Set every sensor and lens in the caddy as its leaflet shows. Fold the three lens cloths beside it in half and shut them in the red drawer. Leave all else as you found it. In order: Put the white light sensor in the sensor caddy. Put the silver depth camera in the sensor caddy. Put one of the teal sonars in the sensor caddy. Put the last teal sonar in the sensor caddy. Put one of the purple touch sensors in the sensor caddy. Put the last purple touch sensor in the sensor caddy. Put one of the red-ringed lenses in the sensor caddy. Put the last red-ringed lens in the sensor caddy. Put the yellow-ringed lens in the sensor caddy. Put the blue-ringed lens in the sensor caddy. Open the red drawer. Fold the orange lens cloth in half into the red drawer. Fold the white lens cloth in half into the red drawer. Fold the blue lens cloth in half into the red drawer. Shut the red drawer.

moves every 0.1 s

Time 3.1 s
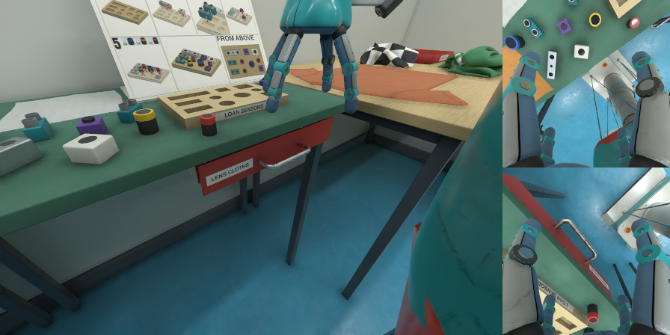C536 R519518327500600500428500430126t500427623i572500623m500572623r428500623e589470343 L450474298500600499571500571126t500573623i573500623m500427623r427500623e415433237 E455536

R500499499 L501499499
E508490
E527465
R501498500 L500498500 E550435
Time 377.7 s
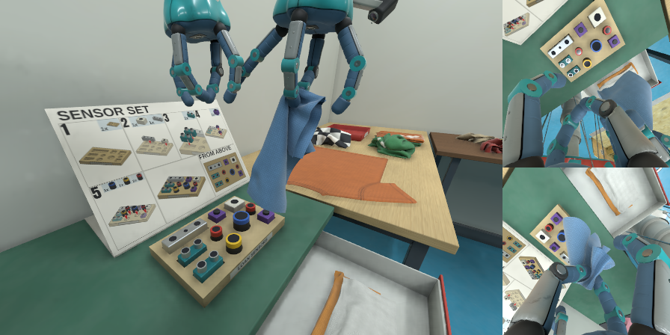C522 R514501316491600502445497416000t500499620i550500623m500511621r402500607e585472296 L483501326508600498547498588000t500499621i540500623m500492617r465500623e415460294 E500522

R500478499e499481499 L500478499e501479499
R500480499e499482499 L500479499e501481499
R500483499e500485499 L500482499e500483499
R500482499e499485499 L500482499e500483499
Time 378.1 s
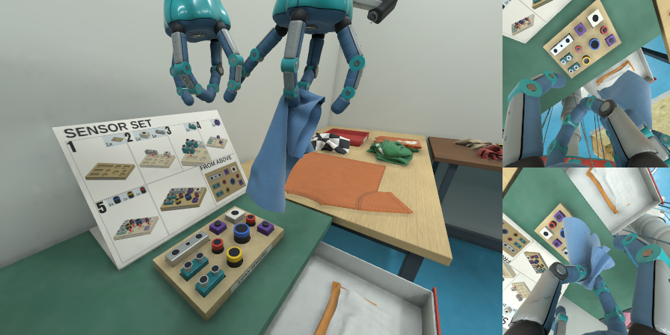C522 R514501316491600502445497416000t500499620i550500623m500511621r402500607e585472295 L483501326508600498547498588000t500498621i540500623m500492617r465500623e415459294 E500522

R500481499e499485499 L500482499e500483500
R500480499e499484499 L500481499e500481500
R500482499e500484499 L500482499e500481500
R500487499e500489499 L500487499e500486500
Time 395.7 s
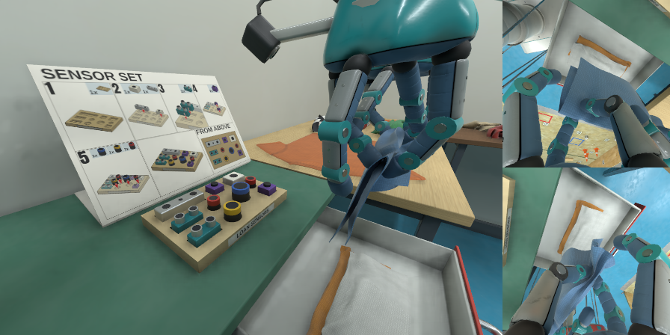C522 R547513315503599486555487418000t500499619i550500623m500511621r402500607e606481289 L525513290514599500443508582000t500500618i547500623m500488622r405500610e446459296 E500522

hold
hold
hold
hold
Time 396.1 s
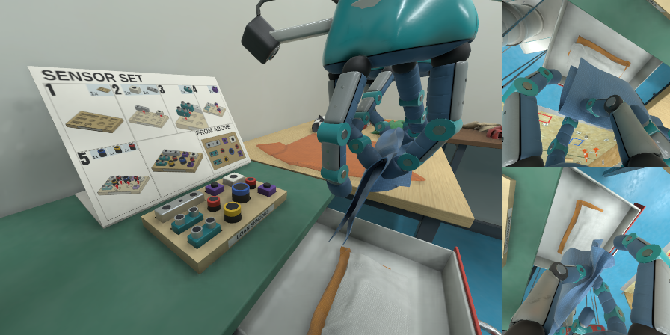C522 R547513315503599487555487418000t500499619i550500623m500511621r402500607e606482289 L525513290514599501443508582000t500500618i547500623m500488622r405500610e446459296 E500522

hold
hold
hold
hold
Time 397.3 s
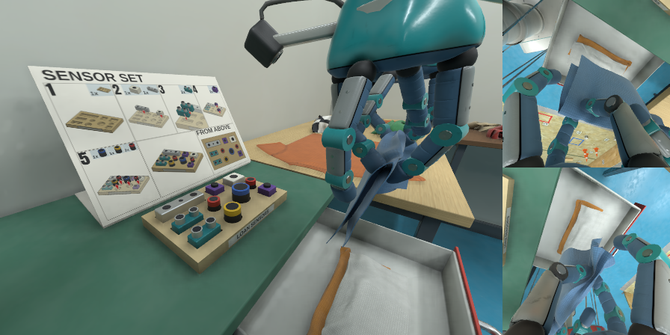C522 R548514315503599486556487418000t500499619i550500623m500511621r402500607e607482288 L526514289514599500442508581000t500500618i547500623m500488622r405500610e447460296 E500522

R509509493e512490494 L510508492498498498500
R511511491498499498500e511492494 L512511489498497498500
R513513489498499497500e510492494 L514513488497497498500
R513514489498499497500e511491493 L514514488497497498500
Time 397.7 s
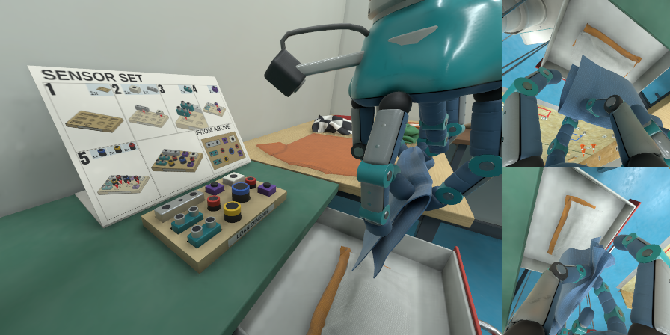C522 R552519311506599484556483419000t500499619i550500623m500511621r402500607e612477286 L531519286517598497439513578000t500500618i547500623m500488622r405500610e451464295 E500522

R513514489497499497500e511490493 L514514487497498497500
R514514488497500497500e510492493 L515514487497498496500
R514514488497500496500e508499494 L514514488497498496500
R514513488497500496500e508502494 L514513488497498496500
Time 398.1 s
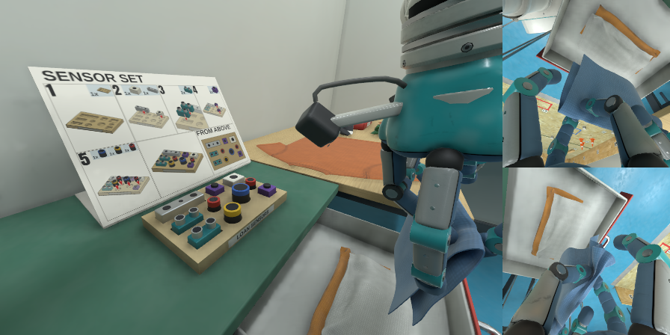C522 R558525307510598481555478419000t500499619i550500623m500511621r402500607e617475283 L537525281522597494438519576000t500500618i547500623m500488622r405500610e455469294 E500522

R514514488497499496500e508504494 L514513487497499496500
R515513488497500496500e507506494 L515513487497500496500
R515512487497500496500 L516512487497500496500
R516512487496500496500 L516512486497500496500
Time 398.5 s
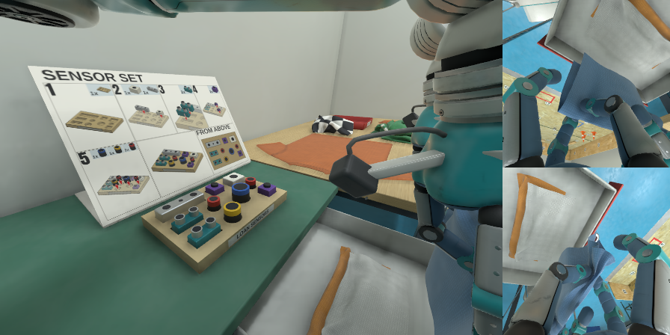C522 R564532302516596476554471421000t500499619i550500623m500511621r402500607e620477280 L544531276527596489438526574000t500500618i547500623m500488622r405500610e459475293 E500522

R516511487496500495500 L515512487497500495500
R515512487496500495500 L515512488496500495500
R514513488496500495500 L515513487495500495500
R513516489496500494500 L513515489495500494500
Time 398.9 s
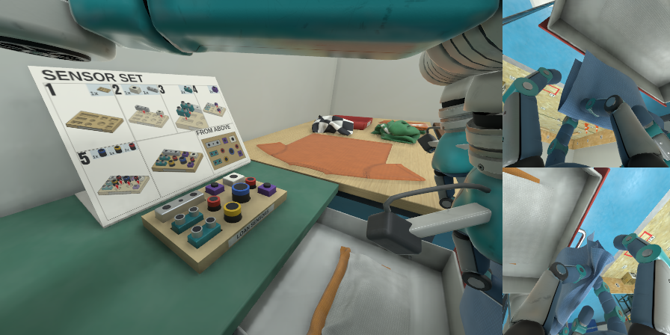C522 R572538296524592470551462423000t500499619i550500623m500511621r402500607e622479278 L552538270535592483440536572000t500500618i547500623m500488622r405500610e463482291 E500522

R510518491496500493500e496504503 L510517491496500493500
R506517494496500494500e492499507 L506517495496500494500
R504515497496500495500 L503516496496500495500
R502511498497500497500 L502511497497500496500
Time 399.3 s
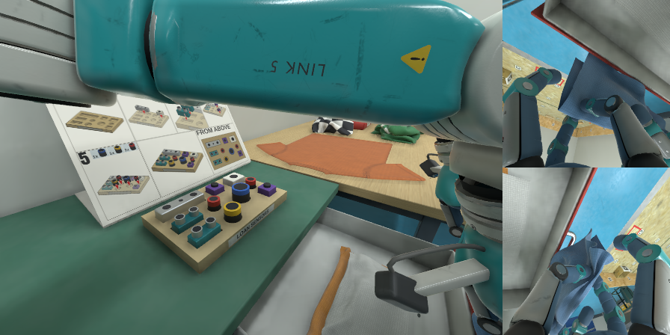C522 R576546293532588464547452426000t500499619i550500623m500511621r402500607e620480279 L555546267543588477444545569000t500500618i547500623m500488622r405500610e462490290 E500522

R501507499498500498500 L501507498
R500503499 L500503499499500499500
hold
hold
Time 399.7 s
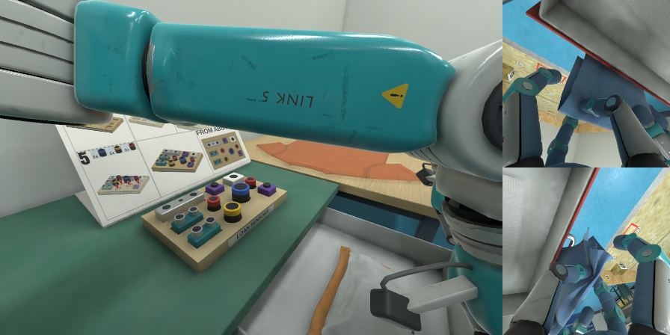C522 R576548293534586462547450427000t500499619i550500623m500511621r402500607e619482280 L555548267545586476445548569000t500500618i547500623m500488622r405500610e461493289 E500522

hold
hold
hold
hold
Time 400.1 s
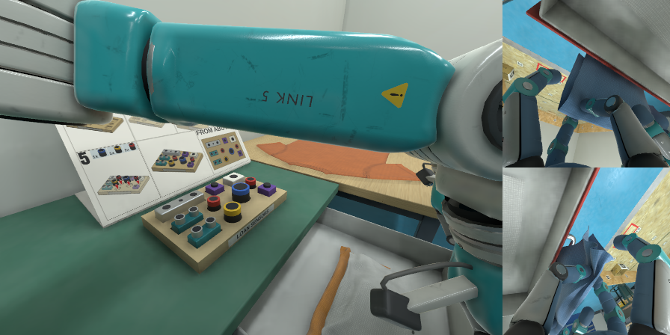C522 R576548293534586462547450427000t500499619i550500623m500511621r402500607e619482280 L555548267545586476445548568000t500500618i547500623m500488622r405500610e461492289 E500522

hold
hold
hold
hold
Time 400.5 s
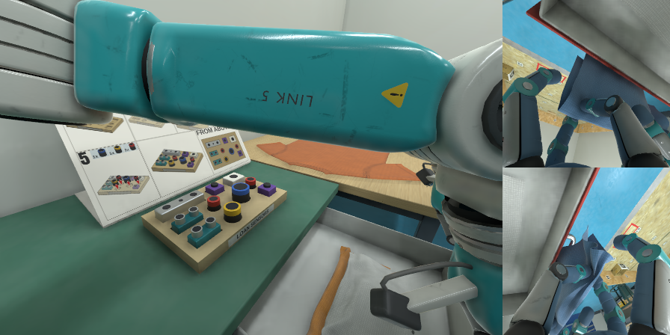C522 R576548293534586462547450427000t500499619i550500623m500511621r402500607e619482280 L555548267545586476445548569000t500500618i547500623m500488622r405500610e461492289 E500522

hold
hold
hold
hold
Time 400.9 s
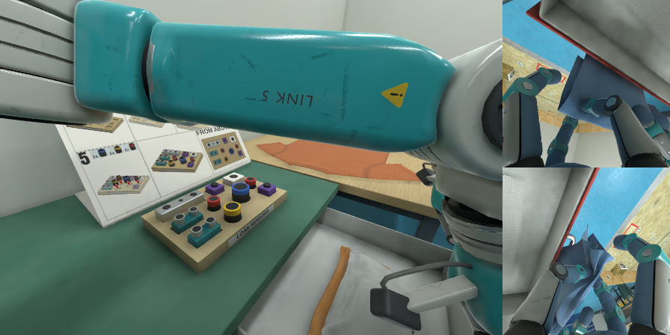C522 R576548293534586462547450427000t500499619i550500623m500511621r402500607e619482280 L555548267545586476445548569000t500500618i547500623m500488622r405500610e461492289 E500522

hold
hold
hold
hold
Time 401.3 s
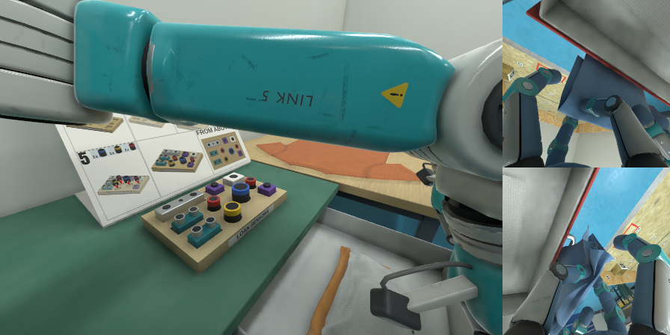C522 R576548293534586462547450427000t500499619i550500623m500511621r402500607e619482280 L555548267545586476445548569000t500500618i547500623m500488622r405500610e461492289 E500522

hold
R499499500500500499500 L499501500
R497501501499500498500 L497502502500500499500
R495503503499500498500e491501507 L494503504499500498500
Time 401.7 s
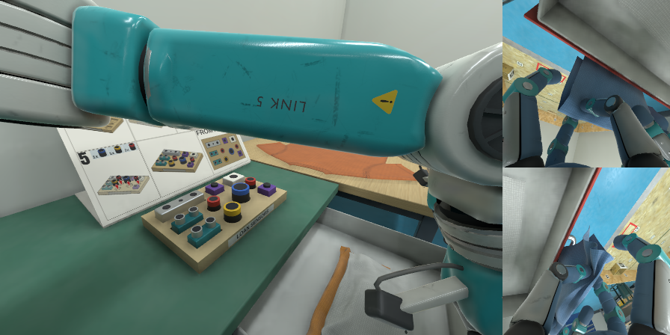C522 R575549294535586462546449427000t500499619i550500623m500511621r402500607e618482281 L555549267545586476445548568000t500500618i547500623m500488622r405500610e460493289 E500522

R493505504498500497500e487499510 L492505505498500497500
R491506506498500497500e484498512 L490506507498500497500
R489507508498499497500e482503512 L489507508498500497500
R489507508e483506510 L489507509499500498500
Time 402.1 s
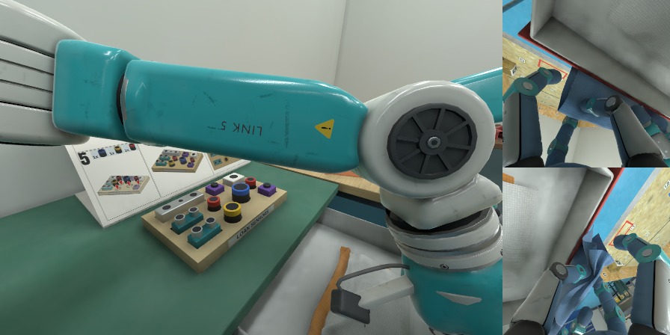C522 R572552296538583459544445429000t500499619i550500623m500511621r402500607e611483286 L551552270549583473447553567000t500500618i547500623m500488622r405500610e454497291 E500522

R489507508499500499500 L489507508
R489507508500500499500 L489507508500500499500
R489507508500500499500 L488508508499500499500
R488507509 L488507509
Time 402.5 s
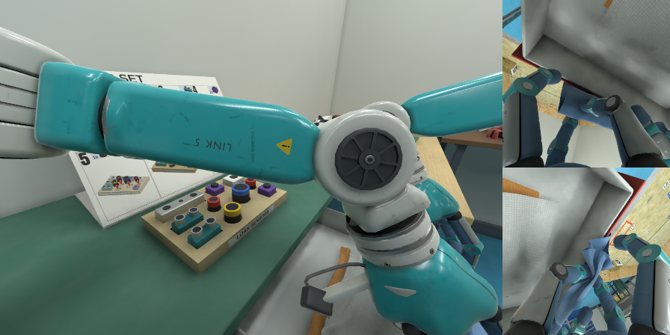C522 R567555300540582459543444430000t500499619i550500623m500511621r402500607e605486289 L546556274550582472448554566000t500500618i547500623m500488622r405500610e448500291 E500522

R488507509 L488506509
R488506508502500502500 L488506509502500502500
R488505508503500504500 L489505508503500504500
R489504508504500505500 L489505508504500505500
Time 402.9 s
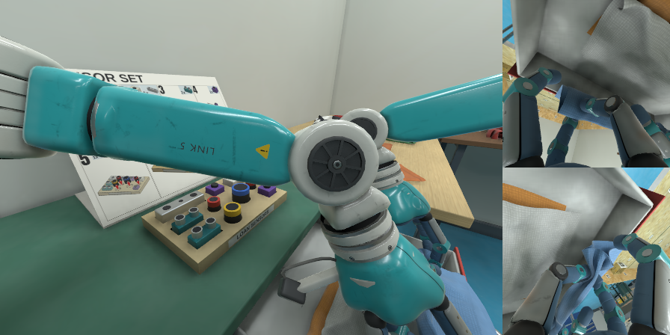C522 R561559305537584461545447428000t500499619i550500623m500511621r402500607e600489291 L540559279547584474446550568000t500500618i547500623m500488622r405500610e444500292 E500522

R489505509505500506500 L489505509505500506500
R488505509505500506500 L489505509505500506500
R488505508505500507500 L489506508505500506500
R489505507505500507500 L489506507505500506500
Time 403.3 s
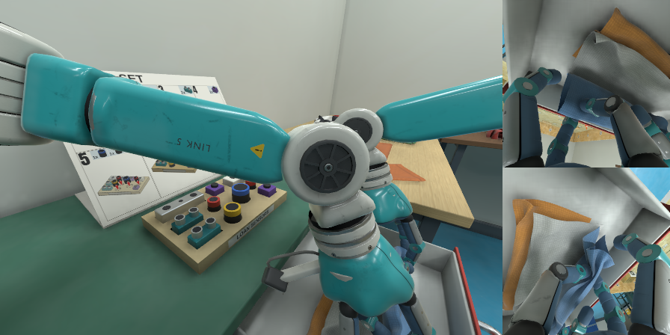C522 R556562309528590467550457425000t500499619i550500623m500511621r402500607e599490291 L535562283539590481442540571000t500500618i547500623m500488622r405500610e444497293 E500522

R491505506506500507500 L490505506505500507500
R492505505506500507500 L492505506506500507500
R493505505505500507500 L493505505506500507500
R493505505505500506500 L493506504505500507500
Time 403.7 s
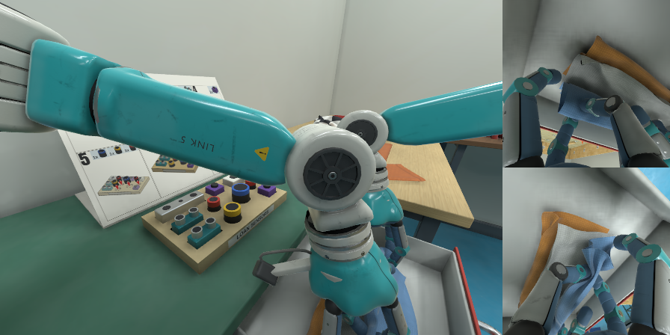C522 R552565312519595474553468422000t500499619i550500623m500511621r402500607e600491290 L531565286529595488439528574000t500500618i547500623m500488622r405500610e446494294 E500522

R493506504505500506500 L494506504505500506500
R495505503505500506500 L496505503505500506500
R496504502504500505500 L496505503504500505500
R498503501503500504500 L497503502503500503500
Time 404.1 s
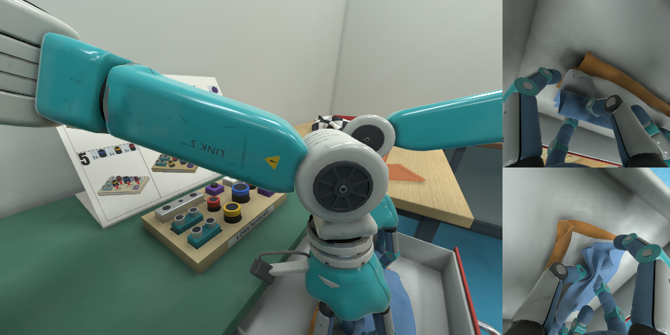C522 R550568314511597481555478420000t500499619i550500623m500511621r402500607e602493288 L529568288522597494437519575000t500500618i547500623m500488622r405500610e449493293 E500522

R498502500502500503500 L498502501502500502500
hold
L500499499
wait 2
Rt500491503m500501502
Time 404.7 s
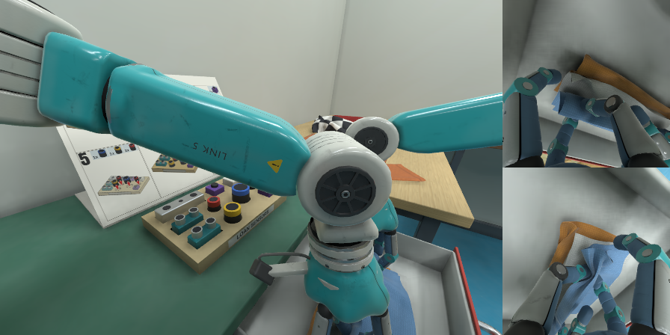C522 R549568314510598482556480420000t500499619i550500623m500511621r402500607e603494288 L528569288521598495437517576000t500500618i547500623m500488622r405500610e449492293 E500522

Rt500491500
Rt500490500
Rt500488501
Rt500485503
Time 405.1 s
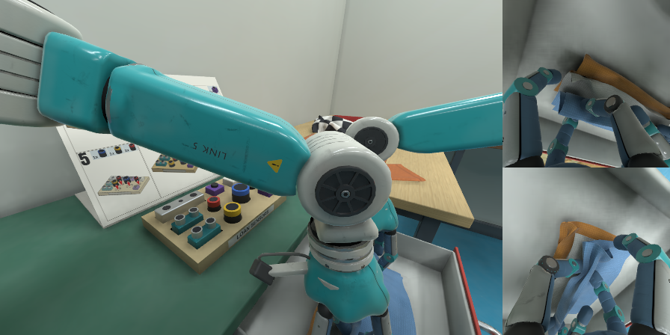C522 R549568314510598482556480420009t500489620i550500623m500512623r402500607e603494288 L528569288521598495437517576000t500500618i547500623m500488622r405500610e449492293 E500522

Rt500484503
Rt500488502
hold
hold
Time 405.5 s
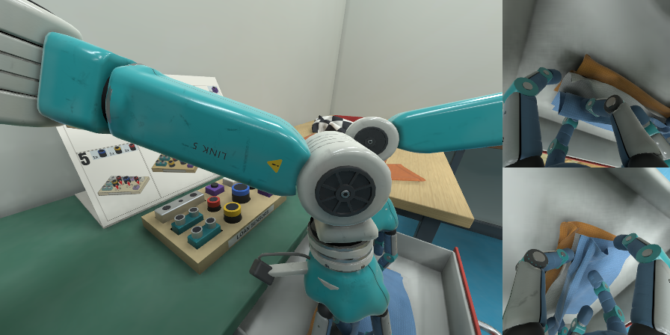C522 R549568314510598482556480420028t500470623i550500623m500512623r402500607e603494288 L528569288521598495437517576000t500500618i547500623m500488622r405500610e449492293 E500522

hold
hold
Lt500512502m500500501
Lt500510501
Lt500512502
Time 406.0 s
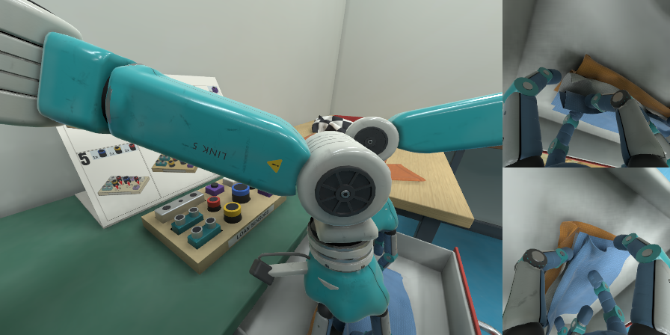C522 R549568314510598482556480420029t500470624i550500623m500512623r402500607e603494288 L528569288521598495437517576005t500507619i547500623m500489623r405500610e449492293 E500522

Lt500515503
Lt500516503
Lt500516503
hold
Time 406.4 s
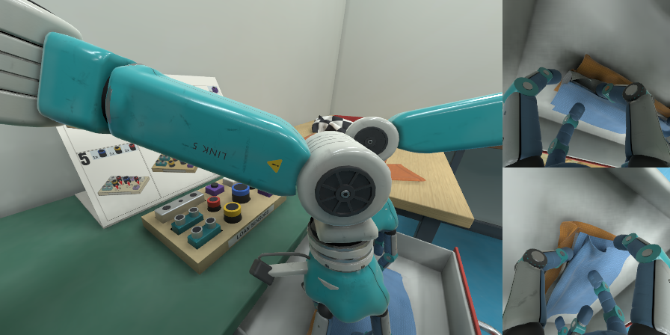C522 R549568314510598482556480420029t500470624i550500623m500512623r402500607e603494288 L528569288521598495437517576024t500525622i547500623m500488623r405500610e449492293 E500522

hold
hold
hold
R500495500501500501500 L500495499501500502500
R499491500 L499491500502500503500
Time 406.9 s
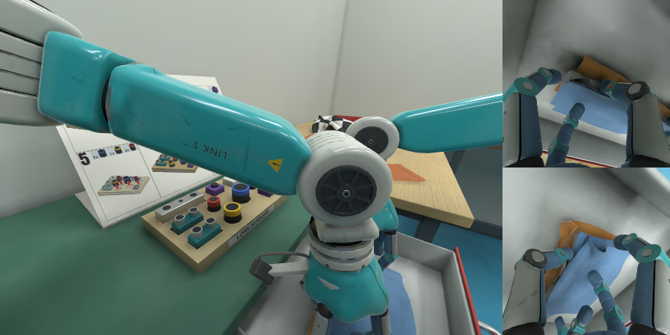C522 R549568314510598482556480420029t500470624i550500623m500512623r402500607e604493288 L528569288520598495437517576029t500530623i547500623m500488623r405500610e450492293 E500522

R499486500502500503500 L500486499503500503500
R500481500503500504500 L499482499503500504500
R501476500504500505500 L500476498503500505500
R502473499504500505500e516482495 L500473497504500505500
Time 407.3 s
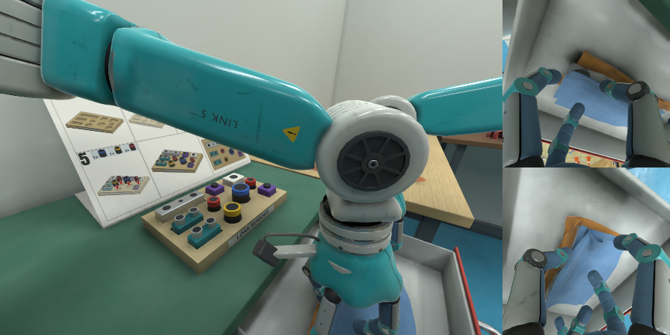C522 R549561314504599486557487419029t500470624i550500623m500512623r402500607e608490286 L528561288514599500436509576029t500530623i547500623m500488623r405500610e452486294 E500522

R503472499504500505500e516482494 L501472496504500505500
R505472500504500505500 L501472495504500505500
R506472499503500505500 L502473493504500505500
R507472499503501504500 L502473492503500505500
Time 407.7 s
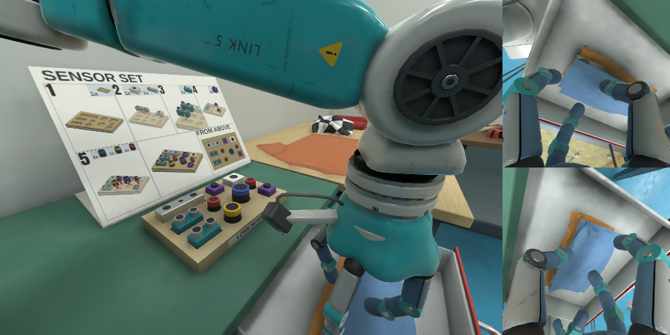C522 R551549314496600492558496418029t500470624i550500623m500512623r402500607e615482283 L528549286507600506435500576029t500530623i547500623m500488623r405500610e456477294 E500522

R509473498503501504500 L502474491503501504500
R511475497503501504500 L502475490503502503500
R511478497502502503500 L503478490503502503500
R510482498501502502500 L503481491502501503500
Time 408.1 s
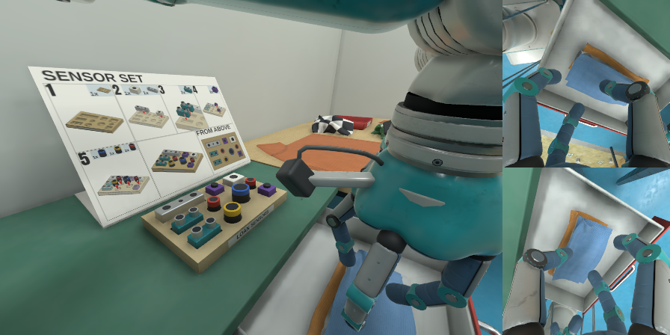C522 R555540314491600496556502417029t500470624i550500623m500512623r402500607e622477278 L529540283502599510437494578029t500530623i547500623m500488623r405500610e460469292 E500522

R508487498501501501500 L502487494501501502500
R505491498501501501500 L501491495
R502495499
hold
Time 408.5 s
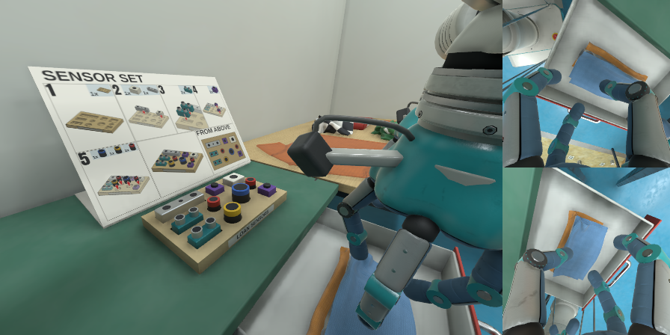C522 R557535313489599498555504416029t500470624i550500623m500512623r402500607e624475276 L530535280500599511438491578029t500530623i547500623m500488623r405500610e462467292 E500522

hold
hold
hold
R505499500501498500500t500509500i540500490m500501500r502500502 L497495498t500499500i542500491m500483500
R511500501503497501500t500513500i546500485 L494492496500501499500t500507500i543500490m500475500
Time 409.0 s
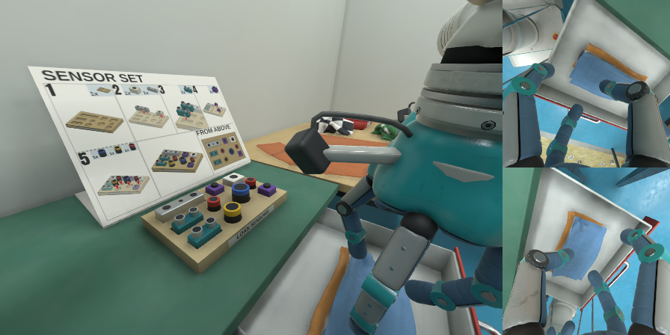C522 R558535314489599498555505417027t500472624i559500624m500512623r402500607e625475275 L530534280500599511438491578031t500530623i556500625m500485623r405500610e461467292 E500522

R517501497505495503500t500513500 L489488494500502499500t500516500i535500489m500469500
R521502492507494505500t500503498i516500490m500497498 L484484493499502499500t500523500i515500492m500469500
R522505484507494506500t500506496i502500499m500489494r504500503 L479483495498502499500t500526499i509500493m500470499
R521507477507495507500t500502499i502500499m500499499r501500500 L475484498498503499500t500527499i506500495m500471499
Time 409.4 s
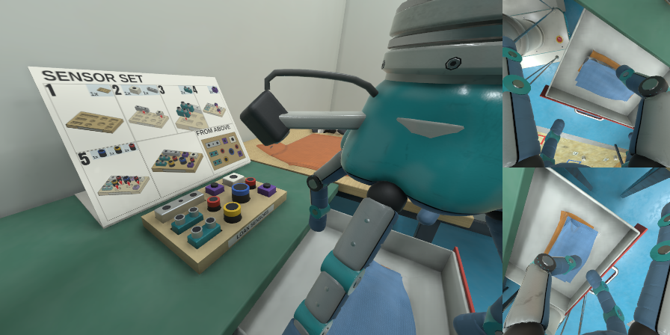C522 R567537311483598506561516422013t500483622i595500609m500509621r405500609e634474265 L523529278502600510440493580092t500553624i593500612m500448624r405500610e454463294 E500522

R519508474507495507500t500507499i499500501m500495498r501500501 L473485501498503499500t500520499i503500497m500479499
R518509473507495507500t500510496i495500504m500490494r503500502 L473487503498503499500t500510500i503500497
R516510472508496507500t500512494i495500504m500485491r505500504 L472489505498503500500t500503500i503500497
R514510473507497507500t500497503i503500498m500509504r498500498 L473490505497503500500
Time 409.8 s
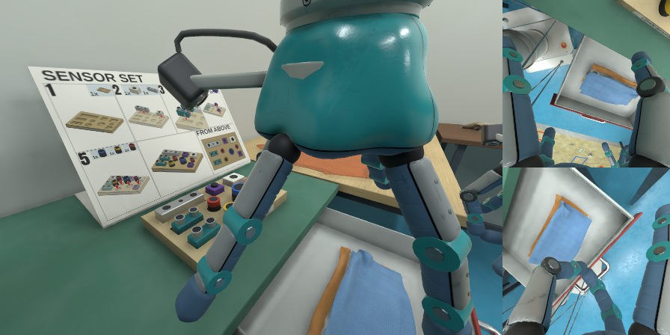C522 R575542298471594517564532430000t500492619i591500613m500501617r409500612e643469247 L510523280504600506445497583126t500573623i593500611m500427623r405500610e441461297 E500522

R510508480505497505500r496500497 L480492503
R507506487504498503500 L487495502499502501500
R505505490503499502500e501488491 L490497501
R504504490503499502500e499483495 L490496501500501500500
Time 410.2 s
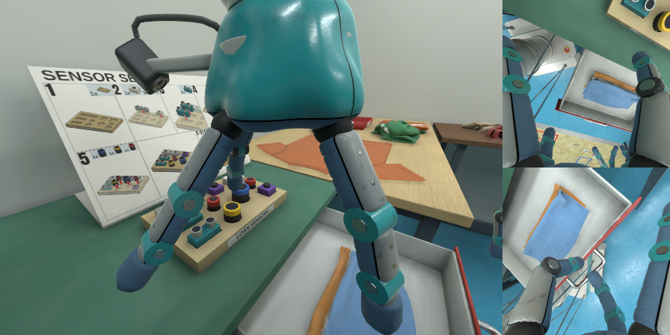C522 R578545293466591521564539434012t500487623i596500609m500512623r404500609e645464238 L504521281504600504447498585126t500573623i594500611m500427623r405500610e433460297 E500522

R503502490503499503500e498481496 L490496501499501500500
R505504488503499503500e497482496 L489496501499501500500
R506506485503499503500e498484494 L486496501499502501500
R506507483504499504500e499489491 L484495502500503501500
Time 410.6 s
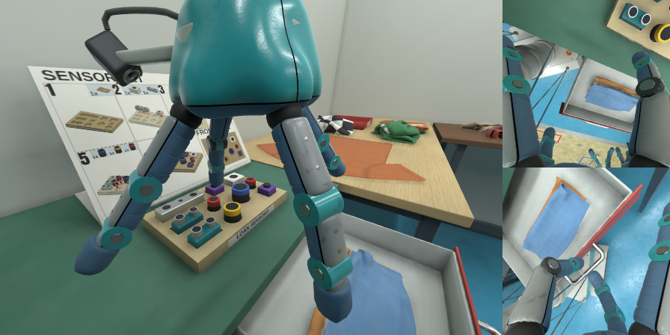C522 R580547288461589525564546438013t500487623i596500609m500513623r404500609e644457236 L498520281503600503449499586126t500573623i594500611m500427623r405500610e428459297 E500522

R506509481505499504500e500494489 L482494502500503500500
R507513477506498504500 L478494502499504501500
R506515475506498505500 L474494503499504501500
R504515479505498505500 L477495502499504501500
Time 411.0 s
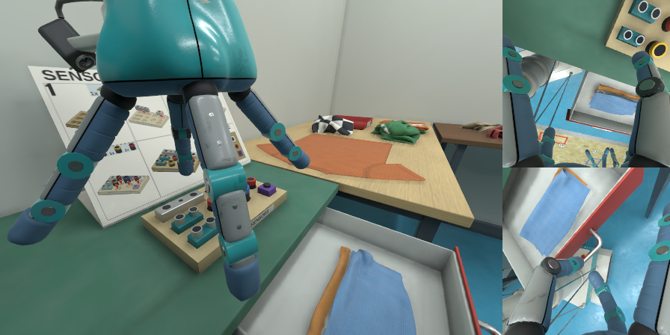C522 R583553279455583532562555444013t500487623i596500609m500513623r404500609e645456230 L488518283503600502454500589126t500573623i594500611m500427623r405500610e418458296 E500522

R502513484504499504500 L482496502499503501500
R501512488504499502500 L485496502500503501500
R500513488504498502500 L486496501500503501500e487494496
R498515489503498502500 L485497501500503501500
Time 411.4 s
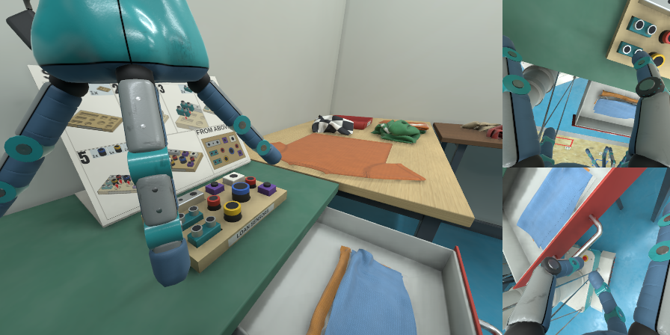C522 R583559274450579536561561449013t500487623i596500609m500513623r404500609e646459228 L482516283501600501458500591126t500573623i594500611m500427623r405500610e411456294 E500522

R497517491503499502500 L485497501500503501500
R496518493504499502500 L485497502499503501500
R496521493504500502500 L487497502
R495523494503500501500 L489498501500502501500
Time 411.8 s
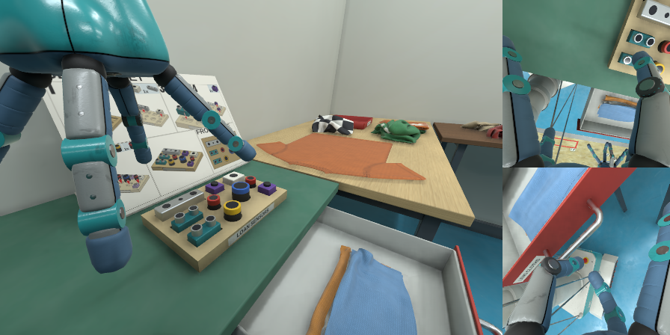C522 R581568271448576540559565453013t500487623i596500609m500513623r404500609e648470225 L475515284500600500461500592126t500573623i594500611m500427623r405500610e404456292 E500522

R496520496503500501500 L493499500
R497513498
R498506498
hold
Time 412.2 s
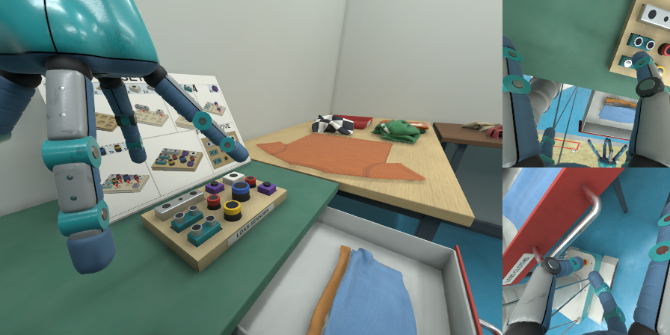C522 R580573270447574541559567454013t500487623i596500609m500513623r404500609e648478223 L474515284500600500463500593126t500573623i594500611m500427623r405500610e403456292 E500522

R500500500
hold
hold
R497498502
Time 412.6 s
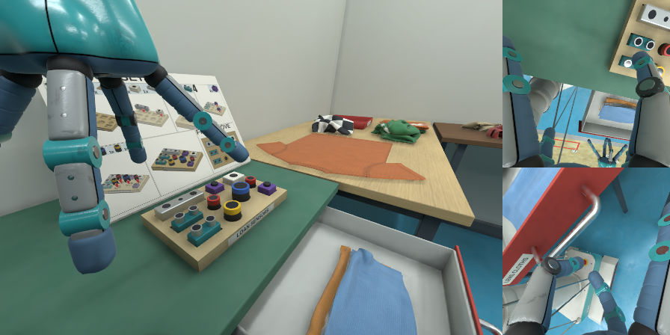C522 R580573270447574541559567454013t500487623i596500609m500513623r404500609e648478223 L474515284500600500462500593126t500573623i594500611m500427623r405500610e403456292 E500522

R494498504500499500500
R492498505
R493498505
R494499504
